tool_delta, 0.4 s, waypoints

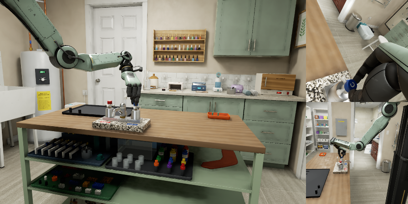R -94 180 1041, 0 100 0, 42 0 -91, 6, tips 18 39 148, 21 73 150, 8 54 76, -14 51 67. Base. Camera 1143, 0 17 99, 100 -2 0

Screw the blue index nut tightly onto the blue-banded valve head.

R507499500500501499501t500499500i500502500m500500501r500500500 B500500500
